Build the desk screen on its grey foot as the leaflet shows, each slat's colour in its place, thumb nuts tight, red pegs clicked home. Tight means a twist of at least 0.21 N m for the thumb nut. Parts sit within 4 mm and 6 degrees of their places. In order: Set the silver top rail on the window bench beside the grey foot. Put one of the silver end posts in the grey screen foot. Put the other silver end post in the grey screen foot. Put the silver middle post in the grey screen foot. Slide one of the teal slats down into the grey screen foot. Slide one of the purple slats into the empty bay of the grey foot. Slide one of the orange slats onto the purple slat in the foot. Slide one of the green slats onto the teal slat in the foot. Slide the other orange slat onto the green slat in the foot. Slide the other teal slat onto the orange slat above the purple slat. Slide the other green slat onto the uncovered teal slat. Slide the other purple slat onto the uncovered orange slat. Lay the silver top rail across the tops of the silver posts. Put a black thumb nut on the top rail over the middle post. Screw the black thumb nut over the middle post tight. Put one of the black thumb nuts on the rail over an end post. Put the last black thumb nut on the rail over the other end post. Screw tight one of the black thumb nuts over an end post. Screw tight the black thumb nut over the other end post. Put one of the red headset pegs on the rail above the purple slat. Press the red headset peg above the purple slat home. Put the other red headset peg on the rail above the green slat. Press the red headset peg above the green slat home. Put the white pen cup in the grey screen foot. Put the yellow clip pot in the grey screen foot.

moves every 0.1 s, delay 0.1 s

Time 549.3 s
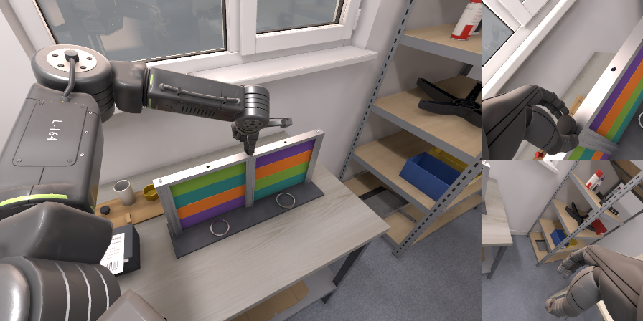C542 R636570273500600499549501587040t513512605i520566605m505565605r492534555l482533550e623548181 L510603378501600499523499403032t513483604i520438605m506438605r492467554l483468548e445537334 E534541

L498498499l500499501
hold
hold
L499500500
hold
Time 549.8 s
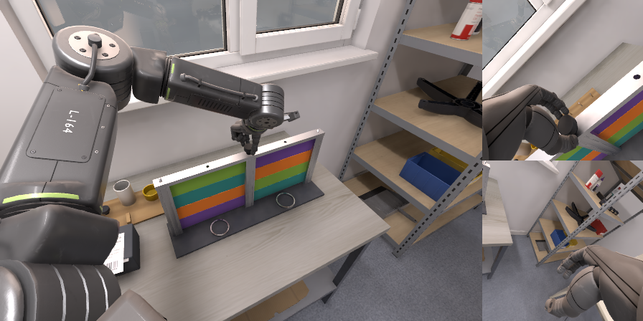C542 R636570273500600499549500587040t513512605i520566605m505565605r492534555l482533550e623548180 L510603378500600500543500410032t513483604i520438605m506438605r492467555l482467550e451533334 E534541

hold
L500500499
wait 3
L499500499500502500500t500495500i500505500m500504500
L499500499500504500500
L499499499500508500500t500495500m500504500
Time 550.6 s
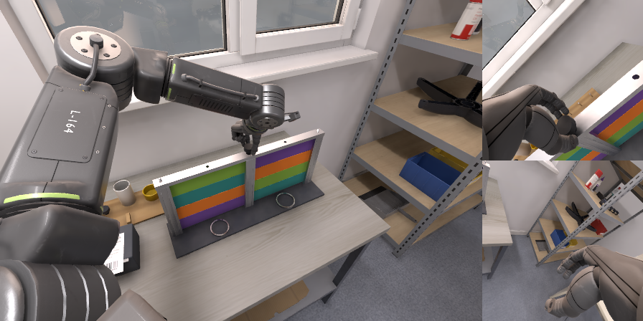C542 R636570273500600499549501587040t513512605i520566605m505565605r492534555l482533550e623548180 L510603378500600500543500410031t513482604i520439605m506439605r492467555l482467550e451534334 E534541

L499499500500514500500t500499500i500499500m499500500
L499499500500529500500t500493498i500502499m500503499r500499499
L499500499500545500500t501486496i499506499m500506498r500500498l500500498
L498500499500557500500t501483495i499508498m500508497r500500497e450524491
L498499500500563500500t500484495
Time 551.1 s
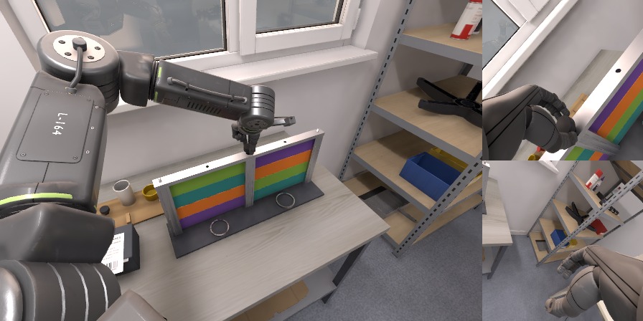C542 R636570273500600499549501587040t513512605i520566605m505565605r492534555l482533550e623548181 L510603378500600500515500401023t514478604i520443605m505442605r492466554l482467549e444535333 E534541

L498499500500564499500t499483495i499507498m500509497r500500498l501500498e456528488
L498499500500565499500r500500498
L498499501500564499500r500500498l501499498
L498499501501564499500r500500498l500500498
L498499502501564498500
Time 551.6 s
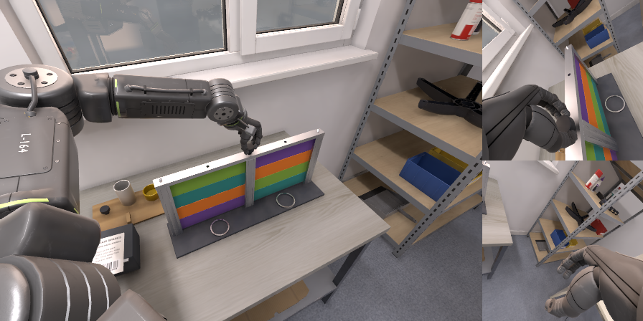C542 R636570273500600499549501587040t513512605i520566605m505565605r492534555l482533550e623548181 L510603378498600499431498428022t514477604i520444605m505442604r492467551l483467546e428544329 E534541

L499499502500564498500t498483495r500500498l500500498
L499499502500565498500
L500499502500561498500
L501499501500545497500
L501499501t496484495r500499499l500499499
